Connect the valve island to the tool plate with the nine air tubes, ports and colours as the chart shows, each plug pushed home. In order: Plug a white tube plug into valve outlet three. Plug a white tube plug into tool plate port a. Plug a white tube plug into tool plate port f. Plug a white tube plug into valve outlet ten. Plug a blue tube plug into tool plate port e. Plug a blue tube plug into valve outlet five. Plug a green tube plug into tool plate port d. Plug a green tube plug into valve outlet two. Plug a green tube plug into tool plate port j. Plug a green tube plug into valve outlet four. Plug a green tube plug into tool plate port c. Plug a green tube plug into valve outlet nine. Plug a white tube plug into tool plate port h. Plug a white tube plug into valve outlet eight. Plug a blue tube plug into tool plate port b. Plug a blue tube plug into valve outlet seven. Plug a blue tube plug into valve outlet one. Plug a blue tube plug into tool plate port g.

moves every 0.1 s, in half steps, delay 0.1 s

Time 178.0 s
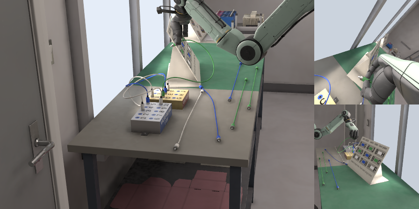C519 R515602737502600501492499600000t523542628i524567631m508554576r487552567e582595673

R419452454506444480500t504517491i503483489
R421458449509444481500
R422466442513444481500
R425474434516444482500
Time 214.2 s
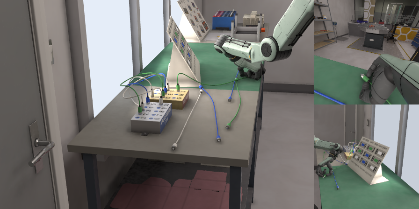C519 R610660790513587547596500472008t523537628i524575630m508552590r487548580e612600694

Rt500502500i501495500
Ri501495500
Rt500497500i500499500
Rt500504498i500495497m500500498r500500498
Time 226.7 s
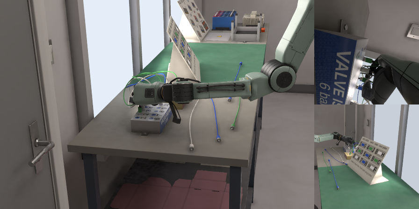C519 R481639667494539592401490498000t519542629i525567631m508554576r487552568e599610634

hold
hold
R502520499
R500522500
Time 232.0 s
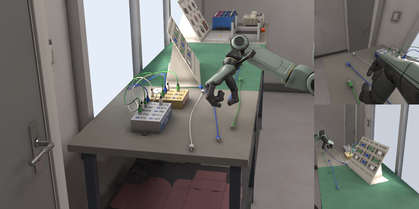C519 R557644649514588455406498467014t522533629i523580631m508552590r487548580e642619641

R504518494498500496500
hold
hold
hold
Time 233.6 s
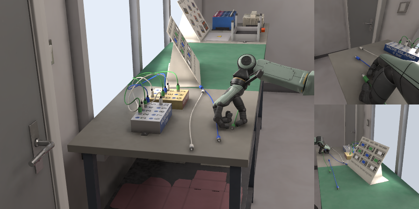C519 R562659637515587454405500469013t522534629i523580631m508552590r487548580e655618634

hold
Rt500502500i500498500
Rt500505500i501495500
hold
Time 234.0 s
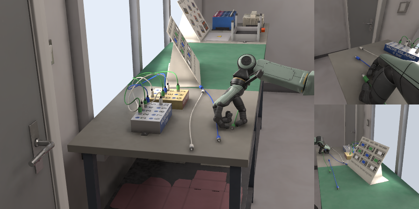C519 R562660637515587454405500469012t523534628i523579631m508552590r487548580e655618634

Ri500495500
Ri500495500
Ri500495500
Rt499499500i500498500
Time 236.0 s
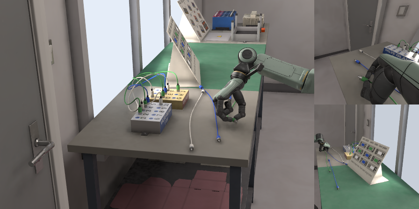C519 R562653637515588455405500468000t522541628i525568631m509554575r487552568e654618634

R491472562527482510500t502509496i501492496
R487462581534478515500t503510496i502491495
R481454593539474517500t502512495i502489494
R476452600541470521500t503513494i503488493
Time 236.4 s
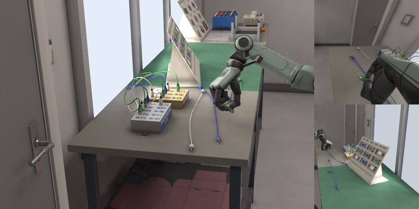C519 R559646653511597477411499455000t522542628i525568631m509554575r487552568e647619638

R470450602542470524500t503515492i503486491
R466450602541472527500t504516491i503484490
R462452597540472528500
R455452594537474531500t504517492i503483490
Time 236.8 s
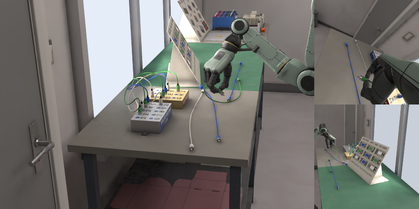C519 R551635677492599508423499436000t522542628i525568631m509554575r487552568e635619646

R447454589535476532500t503515493i503485492
R439456586533478533500t503513494i503487493r500500499
R429456580531480534500t503515493i503486492
R420460570529482535500t503517492i502484490
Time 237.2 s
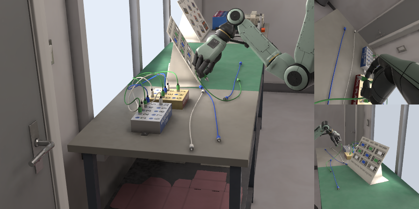C519 R537625697464589528437499423000t523542628i527567631m509554575r487552567e627617656

R413464565528482536500t503518491i500483489
R410470562526484536500
R404478560524484537500
R403490556523484540500
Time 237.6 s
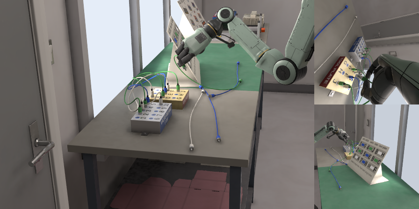C519 R516616712438569537448500414000t522543629i525567631m509554575r487552567e619614664

R409506547521486541500
R419522535520490537500
R441534521515494526500
R464544508508496516500
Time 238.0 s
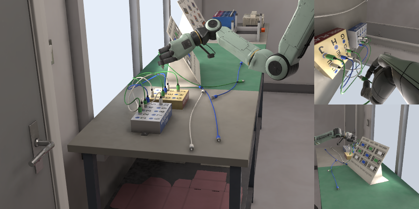C519 R496618722419544539457500410000t522543628i525567631m509554575r487552567e613611670

R482560500502498510500
R493570499503500505500
R499562498501500502500
R501546497t502518490i503482489
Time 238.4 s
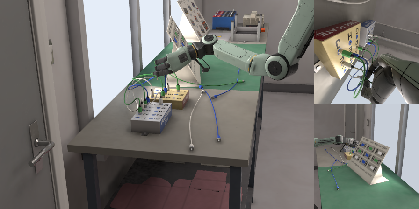C519 R492630723416537539458500409000t522543628i525568631m509554575r487552567e612611670

R501524497
hold
hold
Rt502514493i502485492
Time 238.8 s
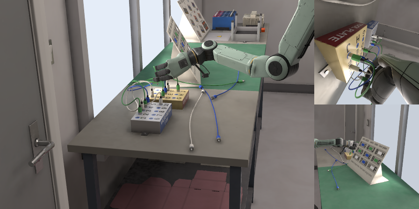C519 R492635723416537539458500409000t522543628i525568631m509554575r487552567e612611669

Rt502511495i502488494
Rt501508496i500491495m500501500
Rt502509496i499491495
hold
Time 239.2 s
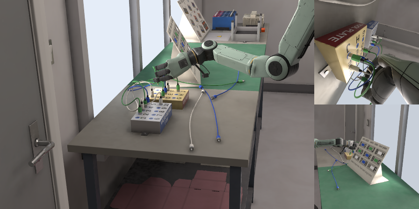C519 R492635723416538539458500409000t521542629i525567631m509554575r487552567e613611669

hold
hold
hold
hold
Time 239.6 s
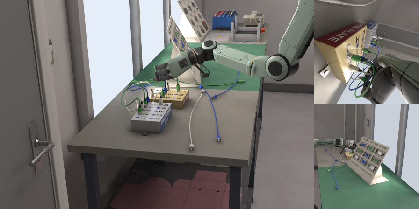C519 R492635723416538539458500409000t522542629i524567631m509555575r487552567e613611669

hold
R500510500497500499500
R498520501492500497500
R498520501
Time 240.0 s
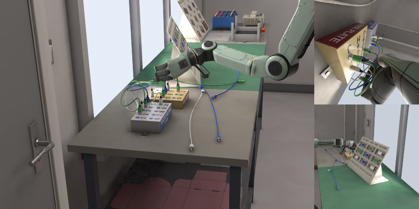C519 R492636723416539538458498409000t522542629i524567631m509555575r487552567e612611670

R498516501497500499500t502510495i502490494
R500516500t502509496i502491495
R502514499
R502516499t502511495i502489494r500500501
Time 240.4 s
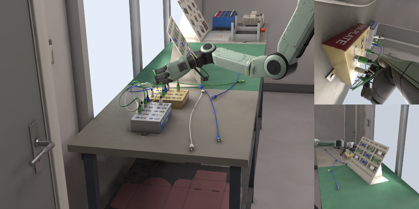C519 R491640723416541537458497409000t522542629i525567631m509555575r487552567e611610671

R500516500500500500500t502513494i502487493
Rt503515493i503486492
Rt503516492i503484491
Rt503518491i503483489
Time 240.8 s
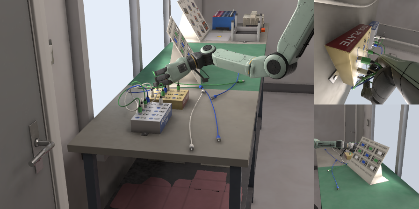C519 R491641723417541537458496409000t522542629i526567632m508555575r487552568e611610671

Rt503518490i501481488
R502508499
hold
hold
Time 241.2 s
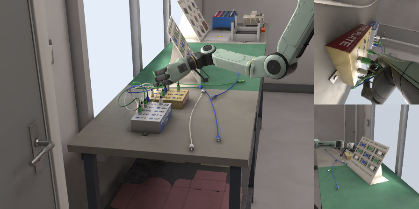C519 R492641723417541537458496409000t521543629i525567632m508555575r487552568e611610671

R502506499
R505508497
R505512497
R504516500
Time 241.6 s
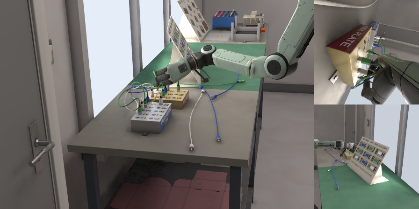C519 R492641723417541537458496409000t521543629i525567632m508555575r487552568e611610671

R504520500
R504522500
R503522501
hold
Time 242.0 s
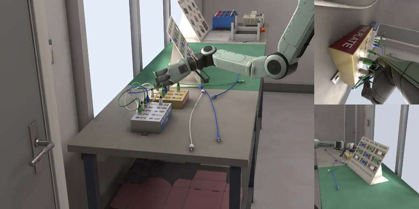C519 R492642723416541537458496409000t520543629i525568632m508555575r487552568e611610671

hold
R502522499
R502524499
R504526498
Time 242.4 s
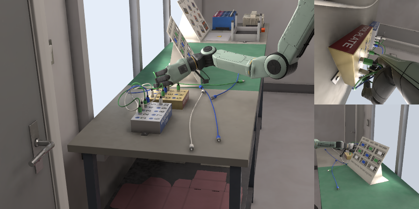C519 R492642723417541537458496409000t520543629i525568632m508555575r487552568e611610671

R504530498
R502534499
R503532501
R503532501
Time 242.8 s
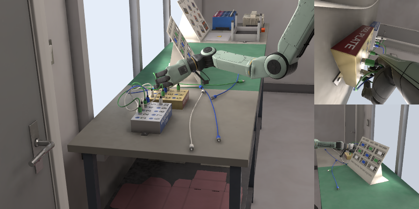C519 R492643723417542537458496409000t520543629i525568632m508555575r487552568e611610671

hold
hold
R502516499
R501502497i504482489m500499501
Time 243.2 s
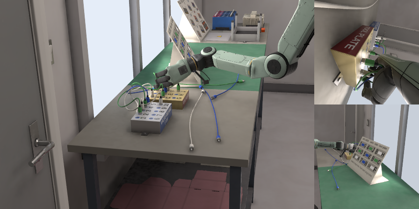C519 R492643723417542537458496410000t520543629i525568632m508555575r487552568e611610671

R501500497t504513494i503488492m500498504r500498502
Rt502503498i500499497m500497509r500497508
R502502499t501495500i499507498m500497511r500498507
Rt501494500i498508499m500500511r500498508
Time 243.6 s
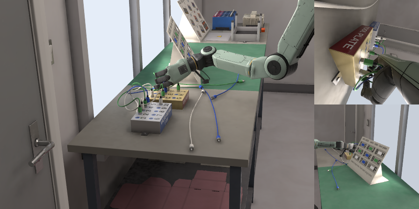C519 R492643723417542537458496409000t522542629i526569631m508552581r487549573e612611671

Rt500494500i498508500m499501509r500499506
Rt500496500i498506500m499502507
Rt500497500i498503500
hold
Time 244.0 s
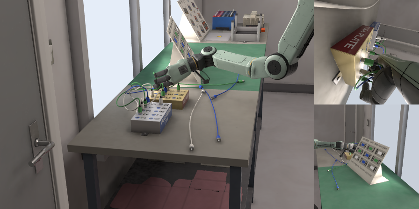C519 R492643723417541537458497409010t522536629i523578630m507553591r487548580e612611671

hold
Rt500501500i499499500
Rm501500500
R502500499m501500499
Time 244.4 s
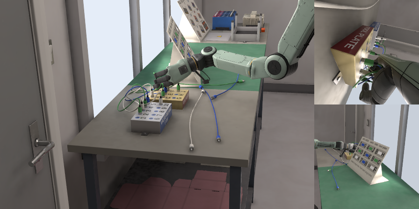C519 R492643723417541537458497409012t522535629i523578630m507553592r487548580e612611671

R509486496t500501500i499498500m501499499
R517470490t500501500m500499499
R527450487500504500500m500499499
R535438490498508496500t500501500i499499500
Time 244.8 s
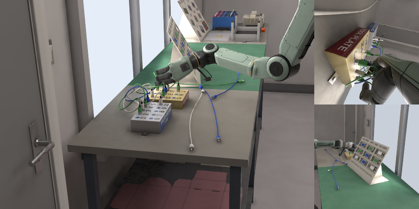C519 R495638722417541537458497409009t522536629i523576631m508552591r487548580e614612669

R533452500496522491500i500499500m500500499
R526470514491536486500t500498500i500502500
R524484522489546485500t500495500i499505500
R523490525488550484500
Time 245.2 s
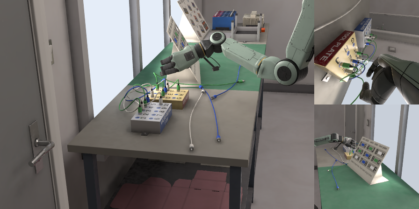C519 R502629724430550551440497420010t522536629i523577631m508552590r487548580e619615663

R527492525486550484500
R532494525482550486500
R535496528482552489500
R539500526480554490500
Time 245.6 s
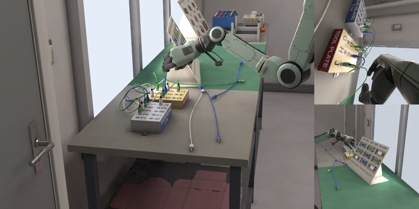C519 R510628730459564565414497449015t522532629i523581631m508552590r487548580e621616659

R544506528477554489500
R550510527476556491500
R557514528475558494500
R565518527474556497500
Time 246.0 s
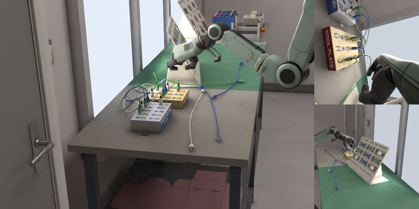C519 R522630736492578563401498490015t522532629i523581631m508552590r487548580e620616658

R572524526473556499500
R577530524472558502500
R576530522474558506500
R570526518477558508500
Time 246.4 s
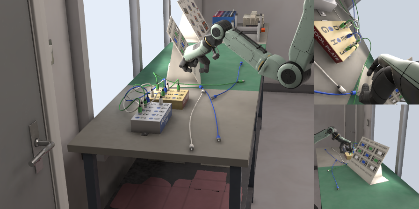C519 R539636741514589543406499534015t522532629i523581631m508552590r487548580e621616659

R562522515478558510500
R555516514481558511500
R550512512484558512500
R546510509485558516500
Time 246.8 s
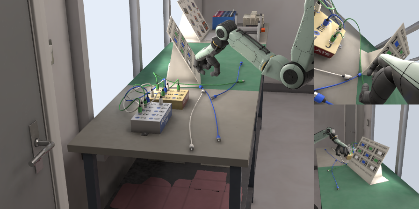C519 R553641744520596520430499571015t522532629i523581631m508552590r487548580e624616658

R544508508488558517500
R541508507490560516500
R541506507492560517500
R538506506495558518500
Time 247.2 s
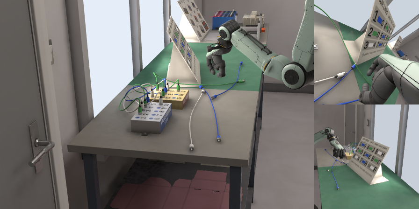C519 R562643745511599503469500595015t522532629i523581631m508552590r487548580e625617658

R536504505498558519500
R536502505500560518500
R533502504502560519500
R530502503506558517500
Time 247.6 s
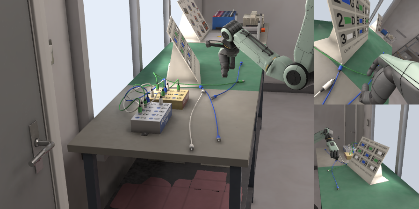C519 R570643746496600500515500599015t522532629i523581631m508552590r487548580e627617657

R530500503508558516500
R529500504508560516500
R529500504509560515500
R526500503513558514500
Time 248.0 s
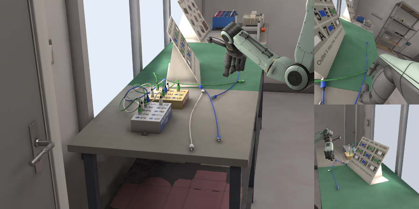C519 R576643748484598511557500582015t522532629i523581631m508552590r487548580e627617656

R526500503514558511500
R526498503515560508500
R524498504517560508500
R522500505517560508500
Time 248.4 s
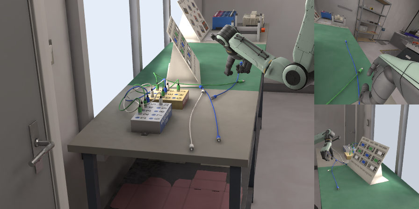C519 R582643749484594530588500548015t522532629i523581631m508552590r487548580e625617657

R522502505518558505500
R522508510516552501500
R519516513513542500500
R516524515509528500500
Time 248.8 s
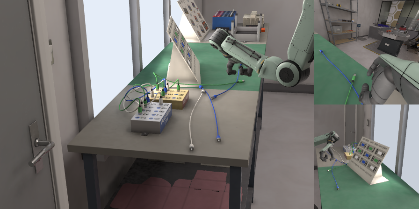C519 R588644752497589546600500507015t522532629i523581631m508552590r487548580e620615661

R512524512503516501500
R505512506
hold
hold
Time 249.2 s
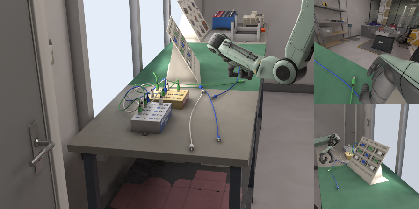C519 R590648754502587548600500496015t522532629i523581631m508552590r487548580e618614664

R501508513500510500500t500501500
R503518530500522500500
R502524543500530500500
R502528547500532500500
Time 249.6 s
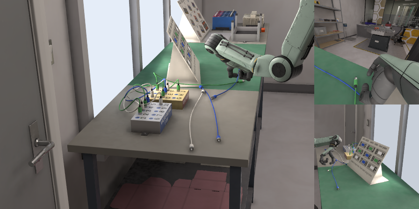C519 R591650758507587548599500485015t522533629i523581631m508552590r487548580e615612668

R503528539500530500500
R504526527500524500500
R500522515498518501500
R500518509498514501500
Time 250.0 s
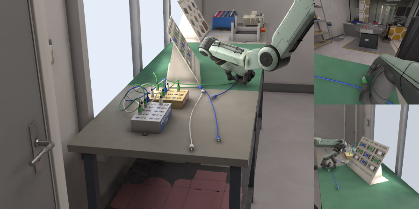C519 R592657766518587546594499465015t522533629i523581631m508552590r487548580e607605681

R501514506500510500500
R502512504500508500500
hold
Rt500499501
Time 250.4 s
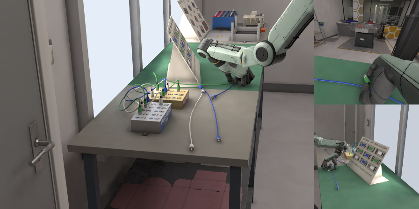C519 R592659767521587544590499457014t522534628i523581631m508552590r487548580e604602686

hold
Rt500502501i501496500
Rt500504501i501495500
Ri501495500
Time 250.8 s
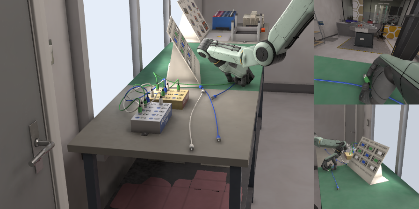C519 R592659767521587544590500457012t523534628i523579631m508552590r487548580e604602686

Ri500495500
Ri500495500
Rt499502501i500495500
Ri501495500
